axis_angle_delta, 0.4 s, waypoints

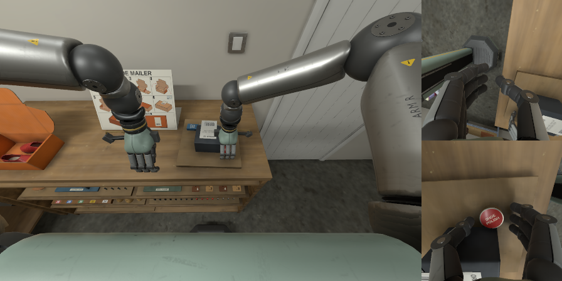R 498 -72 42, 0 -1 -100, -100 0 0, 65, tips 0 -42 145, 23 41 147, 0 41 147, -23 41 147. L 352 202 173, -21 1 -98, 98 0 -21, 13, tips 0 16 145, 23 -15 147, 0 -15 147, -23 -15 147. Base. Head 0 53. Camera 130 1 596, 60 0 -80, 0 -100 0

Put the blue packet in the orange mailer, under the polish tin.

right position: 0.0 0.1 -0.5; rotation: 0.41 -0.91 0.07 0.1; gripper: 6.6; thumb: 0.0 0.0 0.0; index: 0.0 0.0 0.0; middle: 0.0 0.0 0.0; ring: 0.0 0.0 0.0
left position: 0.0 0.0 0.0; gripper: 1.3; thumb: 0.0 0.0 0.0; index: 0.0 0.0 0.0; middle: 0.0 0.1 0.0; ring: 0.0 0.0 0.0
base: 0.0 0.0 0.0
